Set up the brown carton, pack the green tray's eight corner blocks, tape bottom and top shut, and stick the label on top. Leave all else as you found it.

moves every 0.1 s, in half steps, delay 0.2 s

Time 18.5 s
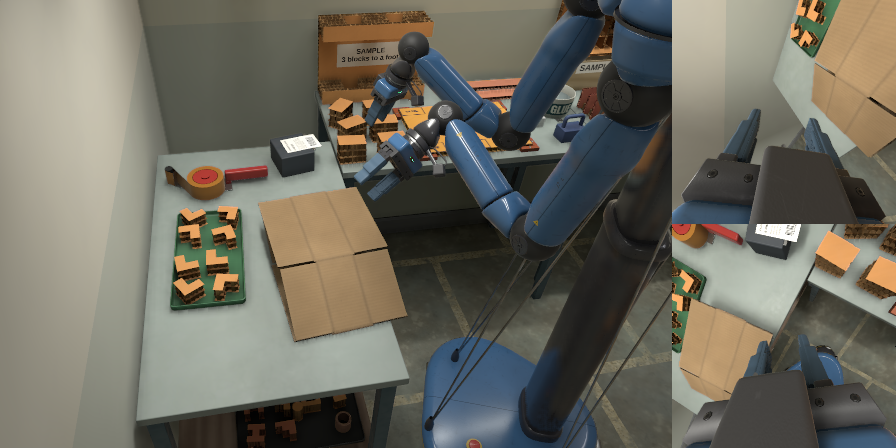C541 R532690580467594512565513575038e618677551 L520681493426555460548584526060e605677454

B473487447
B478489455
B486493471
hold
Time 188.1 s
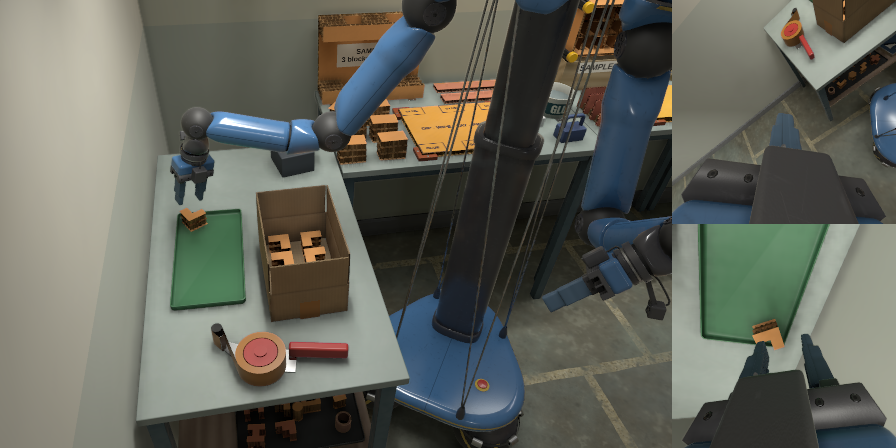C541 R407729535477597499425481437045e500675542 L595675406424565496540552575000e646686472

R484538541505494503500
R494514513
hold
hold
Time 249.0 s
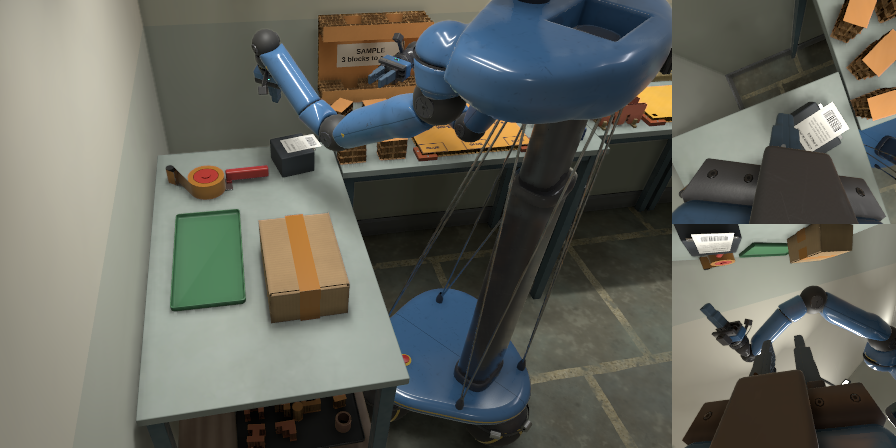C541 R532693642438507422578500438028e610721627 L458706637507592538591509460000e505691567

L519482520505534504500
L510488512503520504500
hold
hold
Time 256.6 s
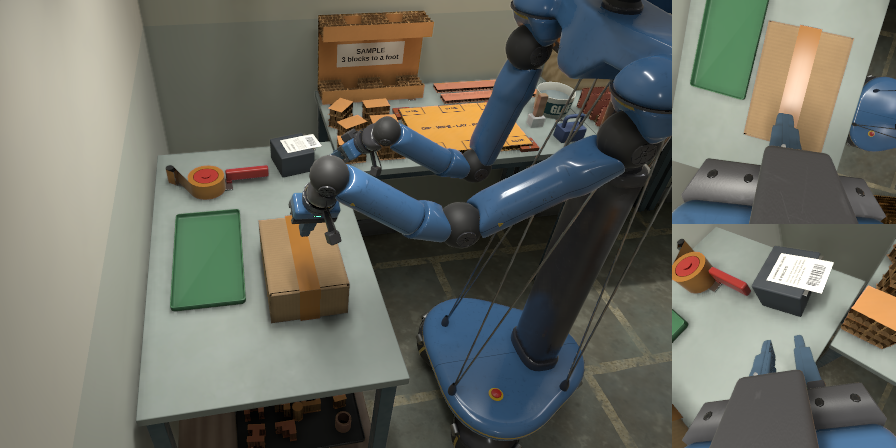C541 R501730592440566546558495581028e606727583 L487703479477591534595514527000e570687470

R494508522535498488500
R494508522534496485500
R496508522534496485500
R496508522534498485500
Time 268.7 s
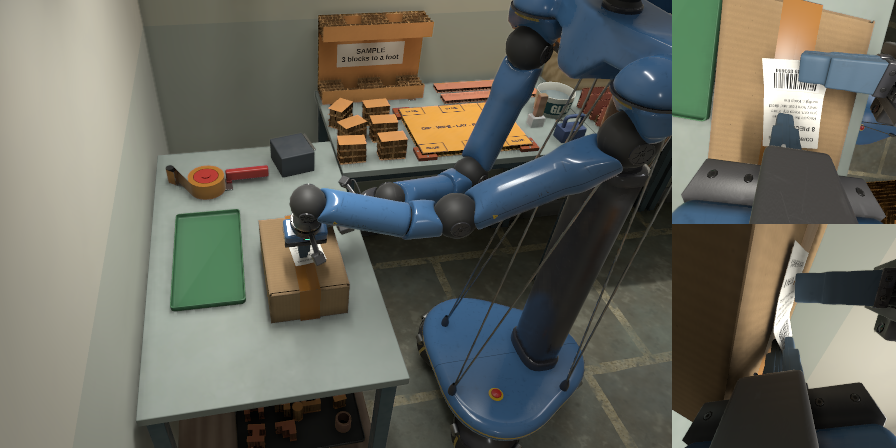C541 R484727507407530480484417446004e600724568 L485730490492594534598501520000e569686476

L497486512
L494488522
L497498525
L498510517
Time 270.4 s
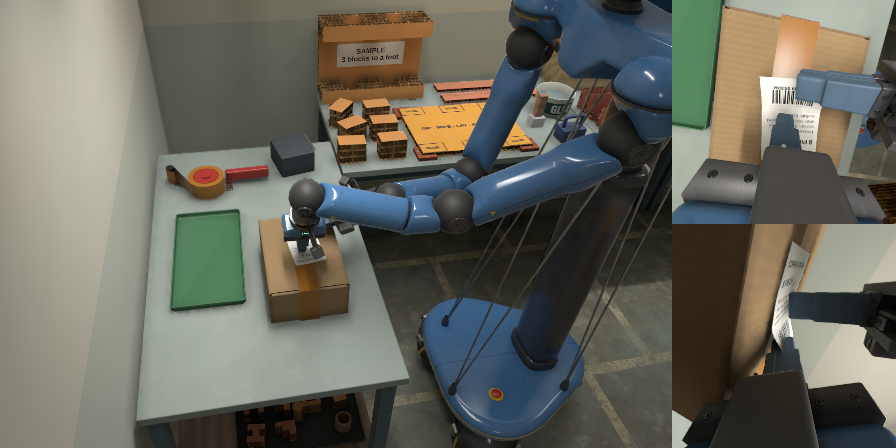C541 R484727507407530481484418446004e600724568 L484730495492594534598501520000e568685478

hold
hold
hold
R502502501
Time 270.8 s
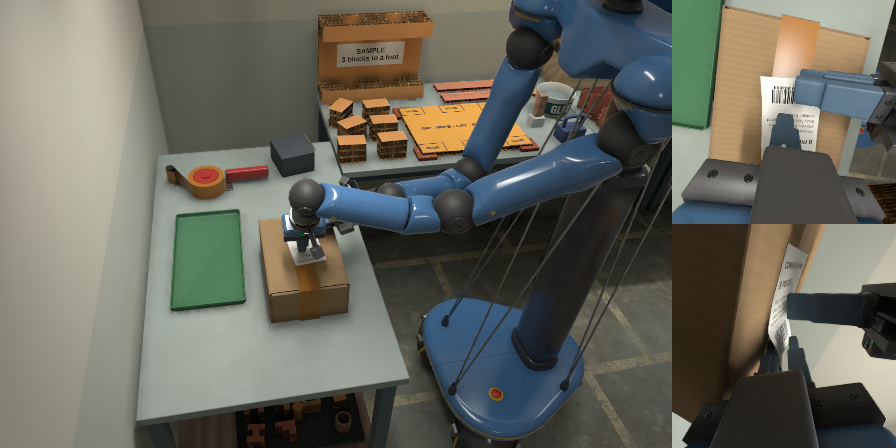C541 R484727507407530481484417446013e599724567 L484730495492594534598501520000e568685478

R508496502
R520490505
R534488508
R547488514500500500540 L500506500
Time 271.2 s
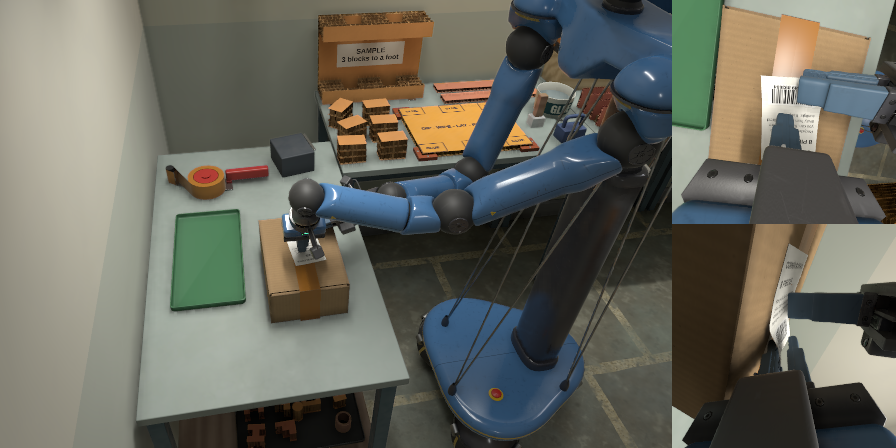C541 R486726508407531481484418446013e601724568 L484730495492594534598501520000e568685478

R546476529500500500540 L498496504
R536458544500500500540 L497488510
R526444557500500500540 L495490520
R520436563500500500540 L497500525
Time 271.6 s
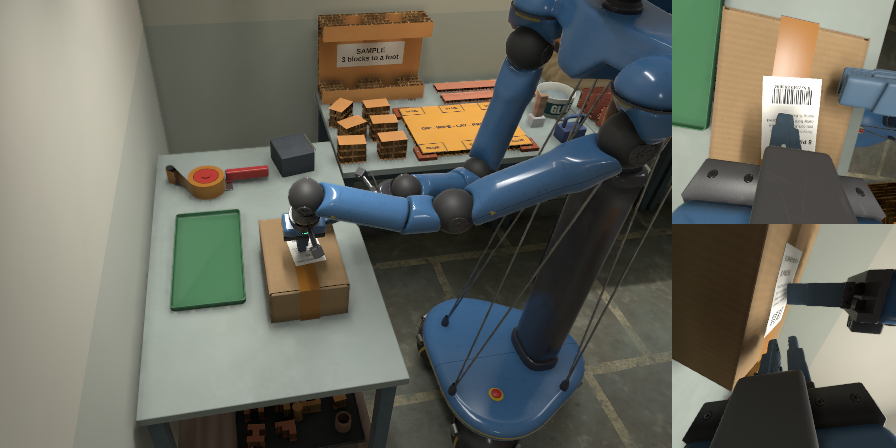C541 R495720514407531481484418446023e608727574 L484729496493594534598500520000e568684479

R517432566500500500540 L498510517
R515438561500500500540 L499514506
R509462536500500500540 L500510500
hold
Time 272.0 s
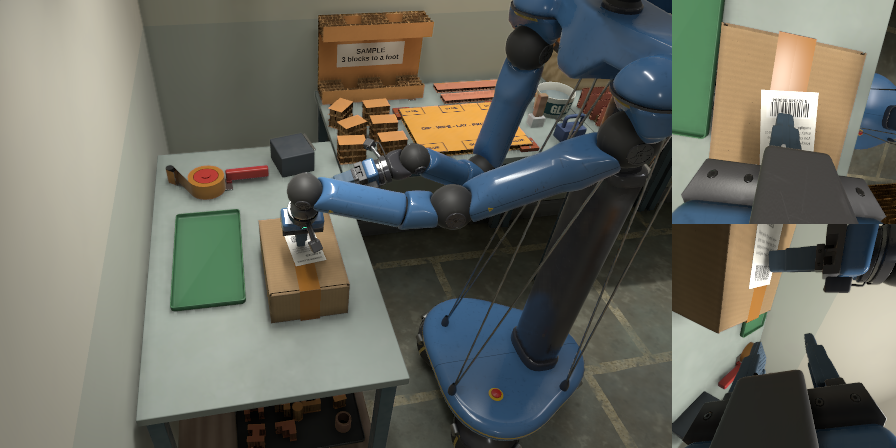C541 R500706528407531480484418446063e611728578 L483730499492594533598501520000e567683481

R497500501 L500496504
L499486511
L495488520
L495500524
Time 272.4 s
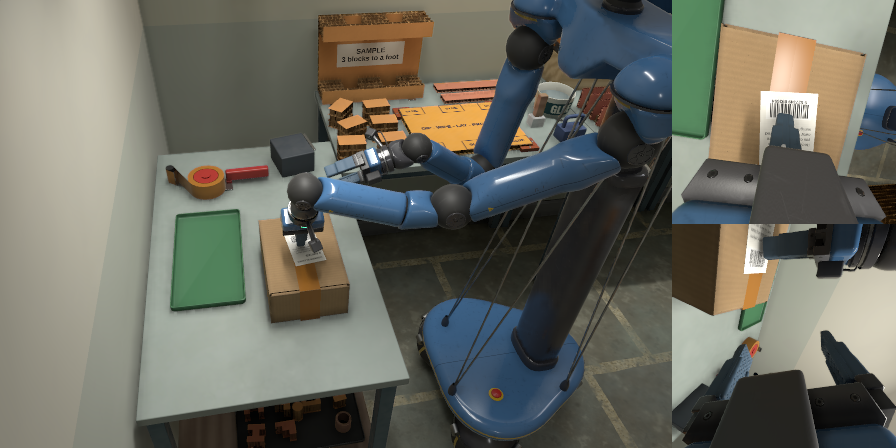C541 R500705529407531480484418446093e611728579 L483729500493594534598500521000e567683481

L498510517
L499514506
L500512500
L500506500
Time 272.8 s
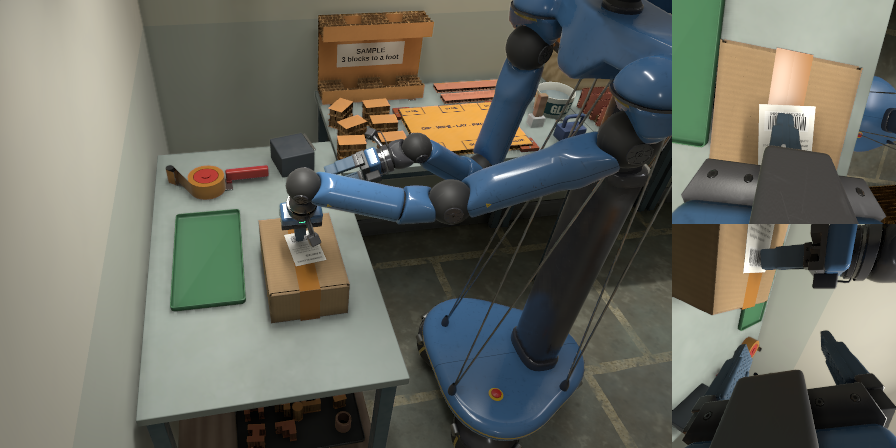C541 R500704529407531480484418446093e611728579 L482730504493594534598501520000e566682483

L500496504
L497486510
L495488520
L497500525
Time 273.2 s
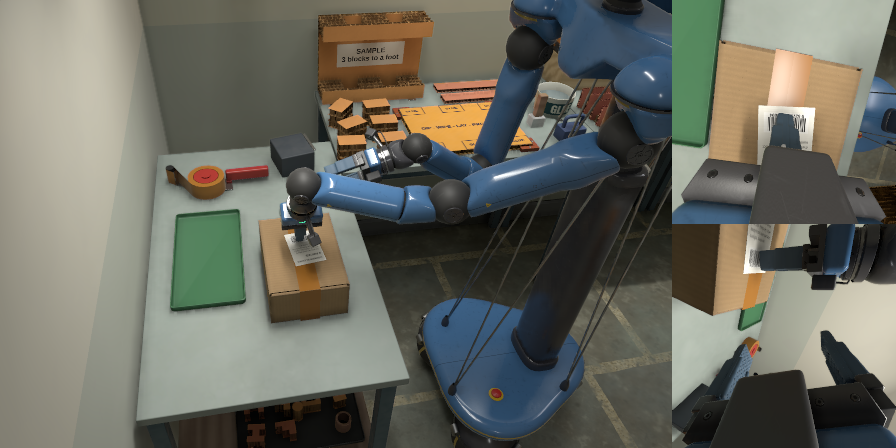C541 R500705529407531480484418446093e611728579 L482729505493594534598500520000e566681484

L498510517
L499514506
L500510500
L501502498
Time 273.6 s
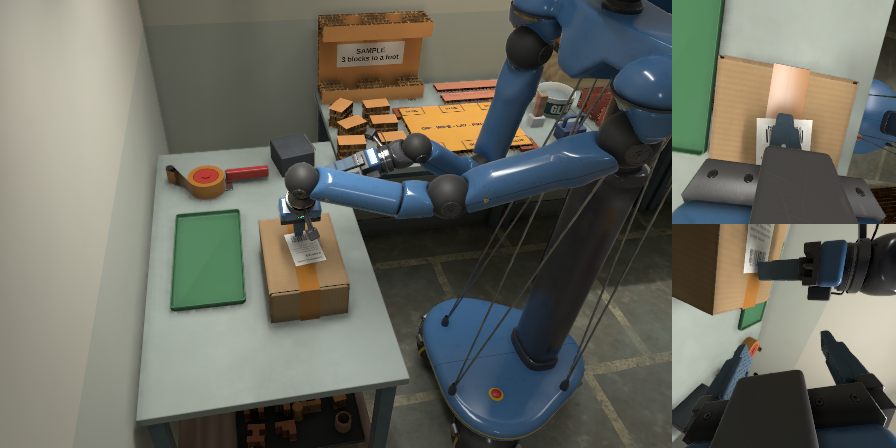C541 R500704529407531480484418446093e611728579 L481730509492594534598501520000e565680485

L501470498
L504434495500500500540
L519418489500500500540
L536424482500500500540
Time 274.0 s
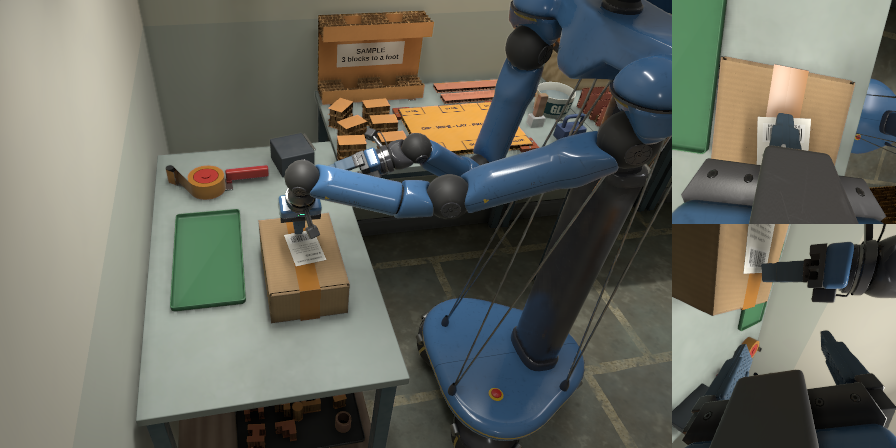C541 R500705529407531480484418446093e611728579 L482723508492594534598501520000e565680485

L539436479502498505540
L535448479504496511540
L527456482505494518540
L520462486505492522540
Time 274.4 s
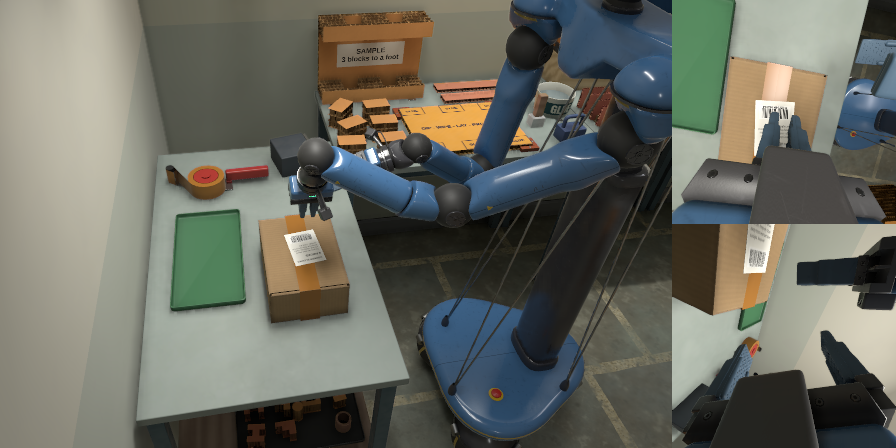C541 R500704529407531480484418446093e611728579 L489709504487593534597505522029e569687483

L512478493504496515540
L505494498503500504536
R500500500 L500500500
hold
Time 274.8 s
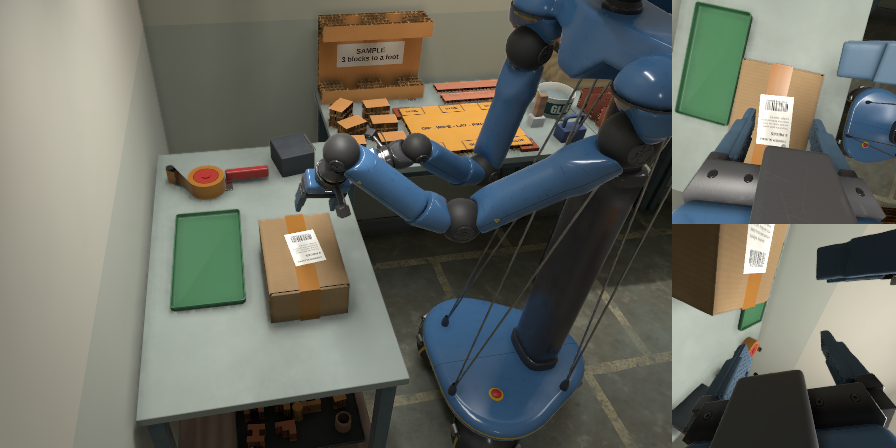C541 R500704529407531480484418446093e611728579 L492703502476590536595515526087e574693481

hold
hold
hold
R502498501
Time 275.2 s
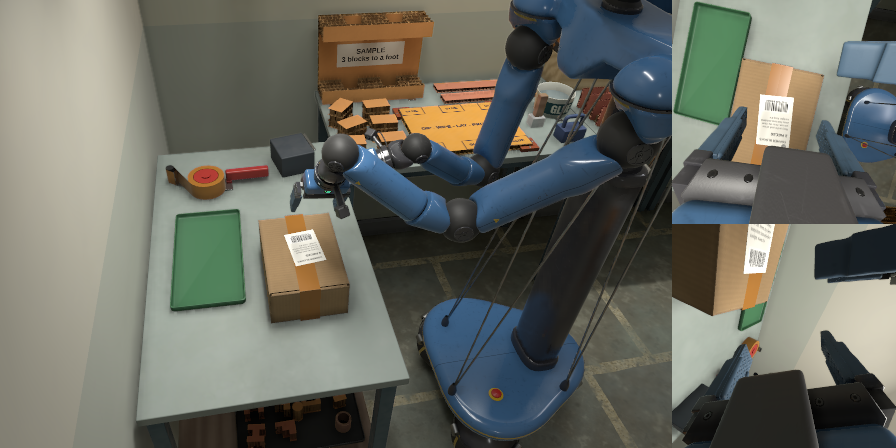C541 R500704529407531480484418446093e611728579 L492703502476590537596515526094e574693481

hold
hold
L502502459500498504500
L504502415500496509500
L505504398500496509500
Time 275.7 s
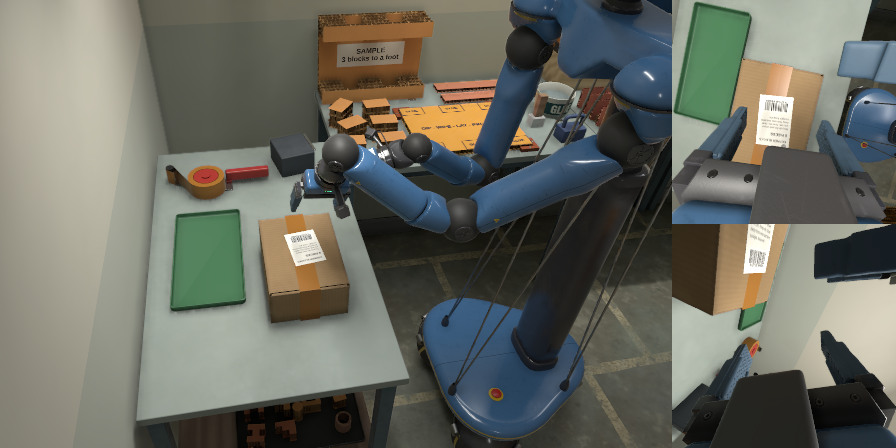C541 R500704529407531480484418446093e611728579 L492703501476590537595515526094e574694479

L505504400499498506500
L505504402500498504500
L506504405
L507504403499498502500
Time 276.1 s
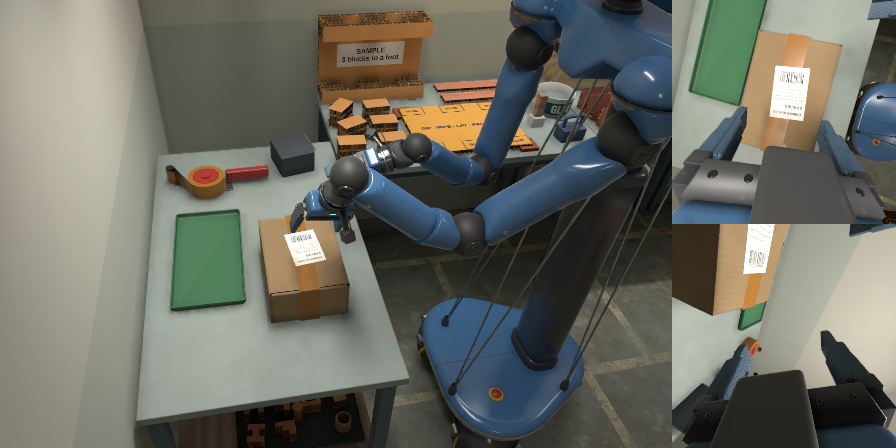C541 R500704529407531480484418446093e611728579 L493704479470588536594521528094e577696468

L505504402
L506504401497500501500
L507502408
L505502445
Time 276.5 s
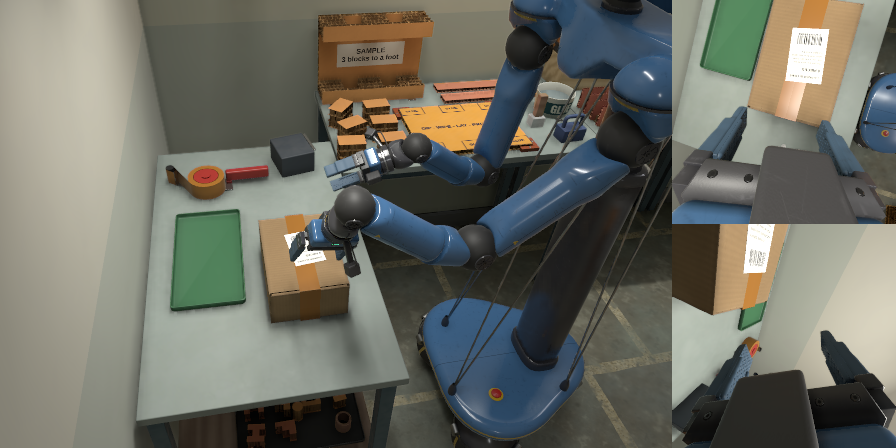C541 R500704529407531480484418446093e611728579 L494705457468588535593522529094e578694457

hold
L499498502
hold
hold
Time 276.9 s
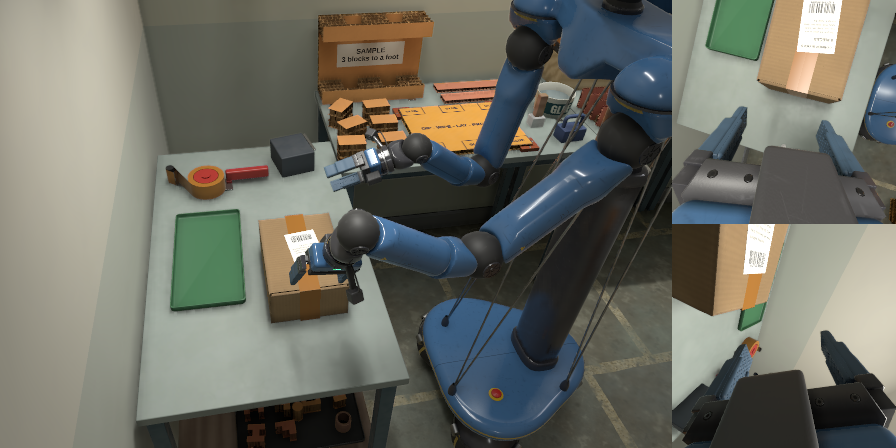C541 R500704529407531480484418446093e611728579 L495706447468588535593522529094e579692454

hold
hold
hold
hold
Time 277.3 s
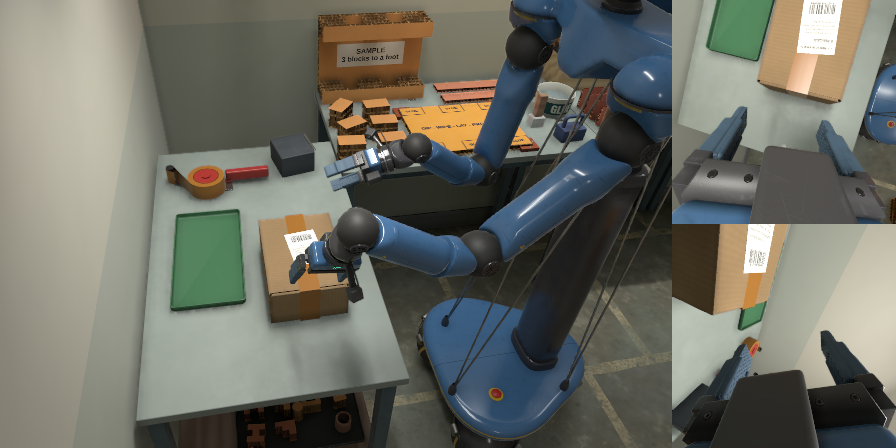C541 R500704529407531480484418446093e611728579 L495706447468588535593522529094e579692454

hold
hold
hold
hold
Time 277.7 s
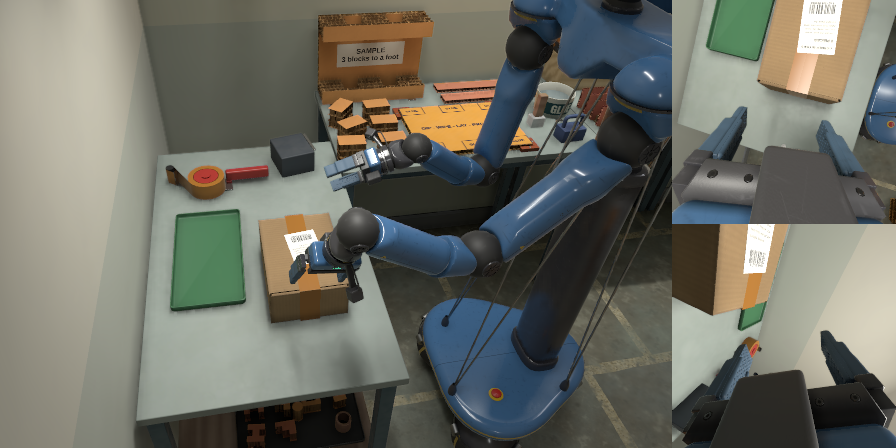C541 R500704529407531480484418446093e611728579 L495706447468588535593522529094e579692454

hold
hold
hold
hold
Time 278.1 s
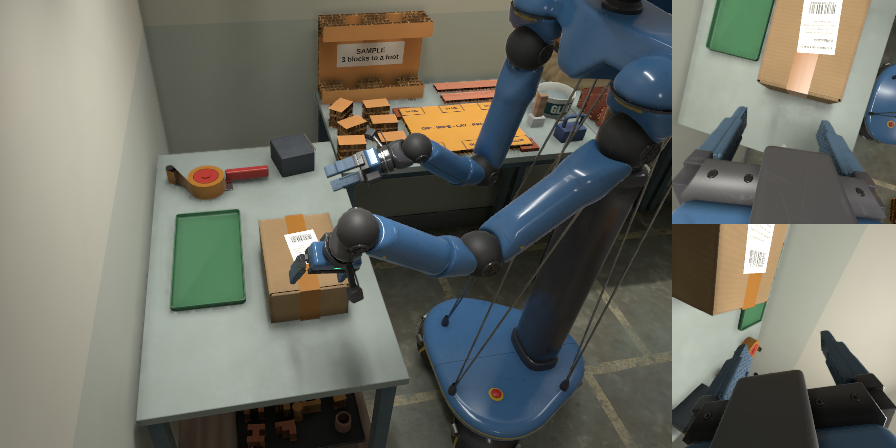C541 R500704529407531480484418446093e611728579 L495706447468588535593522529094e579692454

hold
hold
hold
hold
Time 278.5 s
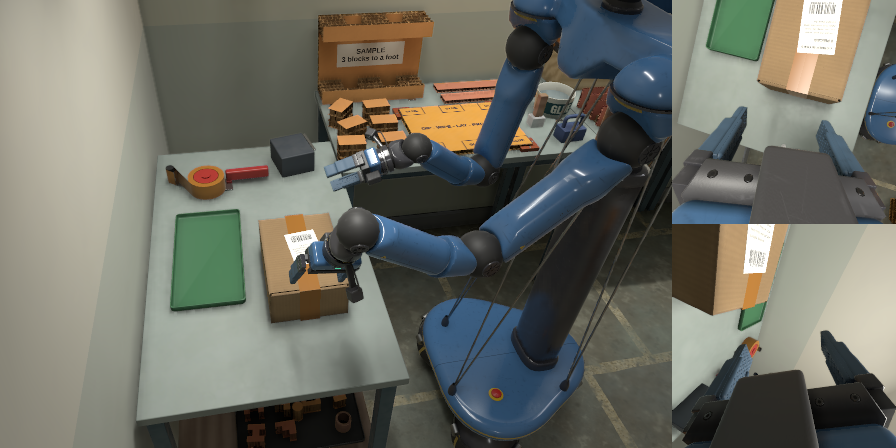C541 R500704529407531480484418446093e611728579 L495706447468588535593522529094e579692454

done
